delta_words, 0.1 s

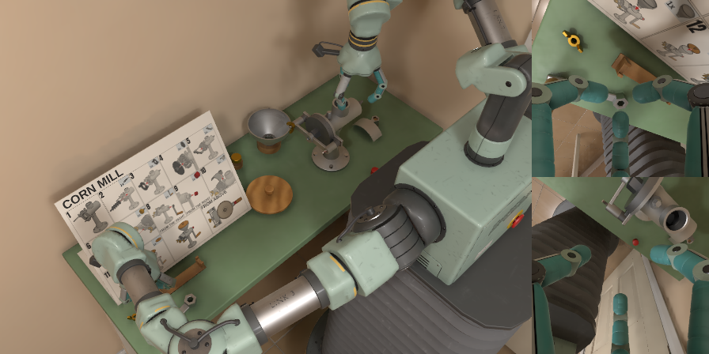R 203 889 937, 0 100 0, 65 0 76, 68, tips 0 -42 146, 37 21 146, -36 21 147. L -258 1131 578, 8 98 18, -32 -14 94, 28, tips 0 22 132, 19 -11 132, -19 -11 133. Base. Camera 1227, 0 79 62, 100 0 0

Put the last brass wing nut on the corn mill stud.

R right 0 close 1t500500500i500500500m500500499 L left 38 down 37 near 34 tipnear 10 ccw 9 tipleft 3 open 1i500500500m500500499 B500500500
